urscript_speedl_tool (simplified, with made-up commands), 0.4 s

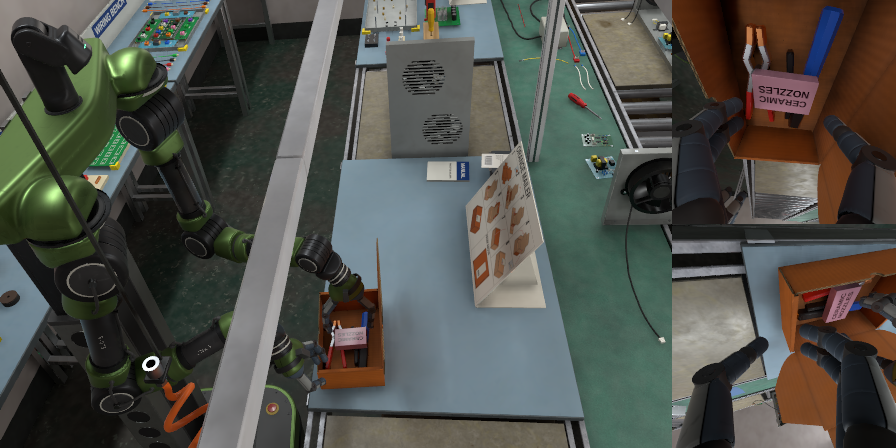R -171 1200 761, 47 85 23, -5 -23 97, 35, tips 0 -26 146, 12 25 147, -12 26 147. L -101 1246 922, -2 96 -26, 100 2 0, 90, tips 0 54 145, 12 -53 147, -12 -53 147. Base. Camera 1342, -8 69 72, 99 11 0

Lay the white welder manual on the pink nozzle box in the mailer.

right: speedl(in_tool([0.000, 0.000, 0.000, 0.00, 0.00, 0.00]), a=5)
right: rq_move(185)
right: set_thumb([0.000, 0.000, 0.000])
right: set_index([0.000, 0.000, 0.000])
right: set_middle([0.000, 0.000, 0.000])
left: speedl(in_tool([-0.003, 0.000, -0.013, 0.00, 0.00, 0.00]), a=5)
left: rq_move(74)
left: set_thumb([0.000, 0.000, 0.000])
left: set_index([0.000, 0.000, 0.000])
left: set_middle([0.000, 0.000, 0.000])
set_base([0.000, 0.000, 0.000])
